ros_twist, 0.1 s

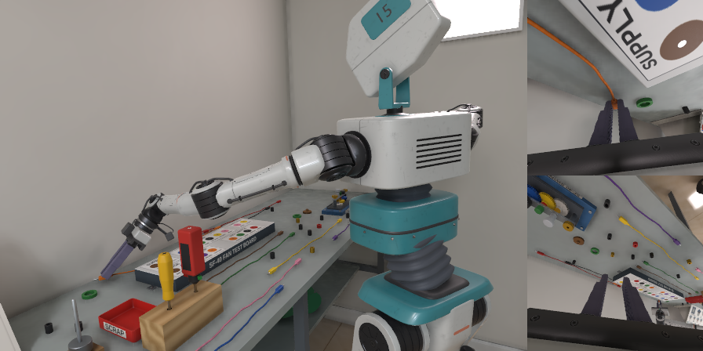R 539 -206 1073, 36 61 -71, -86 51 0, 30. L 518 728 878, 1 71 -71, -100 2 0, 11. Base. Camera -620 779 1324, 87 -47 -17, -48 -88 -6

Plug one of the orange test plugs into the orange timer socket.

right_twist: {linear: {x: 0.000, y: 0.000, z: 0.000}, angular: {x: 0.00, y: 0.00, z: 0.00}}
right_gripper: {position: 0.030}
left_twist: {linear: {x: -0.033, y: 0.060, z: 0.231}, angular: {x: -0.16, y: -0.24, z: 0.08}}
left_gripper: {position: 0.000}
cmd_vel: {linear: {x: 0.000, y: 0.000}, angular: {z: 0.00}}
